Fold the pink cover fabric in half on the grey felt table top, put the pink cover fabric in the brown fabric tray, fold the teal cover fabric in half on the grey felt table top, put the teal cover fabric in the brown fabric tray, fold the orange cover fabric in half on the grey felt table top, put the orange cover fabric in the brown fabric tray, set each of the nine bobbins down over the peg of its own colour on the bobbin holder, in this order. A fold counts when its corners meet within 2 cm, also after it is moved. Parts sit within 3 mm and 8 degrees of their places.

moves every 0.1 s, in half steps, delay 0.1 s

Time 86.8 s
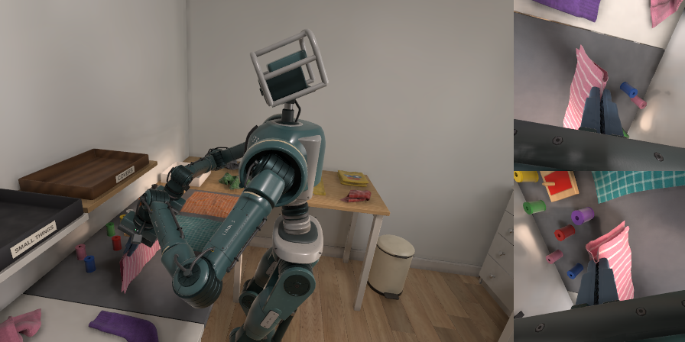C521 R419646487454588506588547489002e465604556 L412645438454589506412453511002e479611374

hold
hold
hold
hold
hold
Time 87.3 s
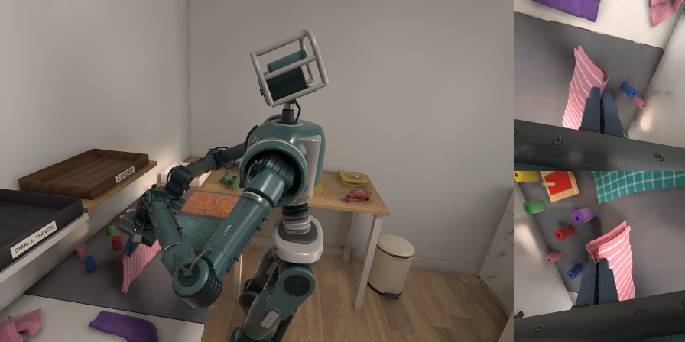C521 R419646487454588506588547489002e465604556 L412645438454589506412453511002e479611374

hold
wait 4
R507508499 L507510499
R516518499 L515520496
R523526498 L521524497
R526528497 L526526497
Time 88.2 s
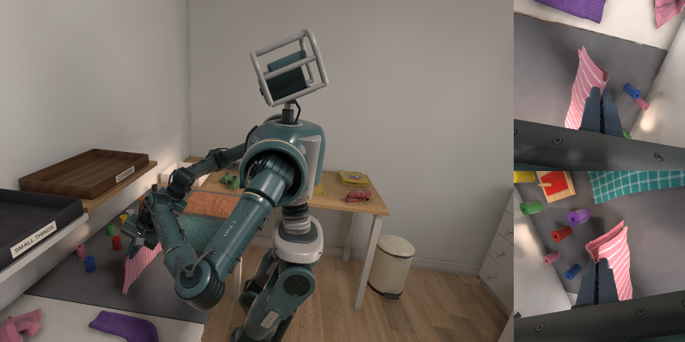C521 R422648487454588506588547489002e466606556 L414648437454589506412453511002e481612373

R528526498 L530526497
R532526498 L533524496
R533524496501500498500 L533522496501500498500
R533522496 L533522496
R532524498500500496500 L533524496500500496500
